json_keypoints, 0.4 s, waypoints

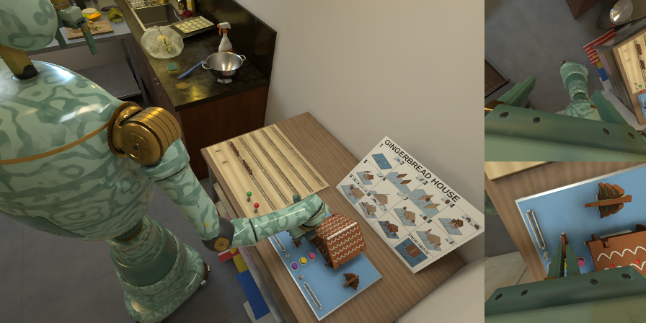R 131 -645 73, 0 0 -100, 71 -71 0, 6. L 347 223 520, 0 0 -100, 0 -100 0, 110. Base. Camera -287 -529 942, 62 16 -77, 29 -96 3
{"right": {"points": [131.5, -644.9, 192.9, 122.1, -636.2, 72.9, 140.3, -654.5, 72.9]}, "left": {"points": [346.6, 223.3, 639.9, 346.7, 158.1, 519.9, 346.5, 288.1, 519.8]}, "base": [0.0, 0.0, 0.000]}

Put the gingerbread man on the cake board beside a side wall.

{"right": {"points": [130.5, -645.1, 191.8, 117.3, -632.3, 71.8, 144.0, -658.9, 71.9]}, "left": {"points": [346.3, 223.4, 639.5, 346.4, 158.3, 519.6, 346.2, 288.3, 519.5]}, "base": [-0.2, 0.4, 0.000]}
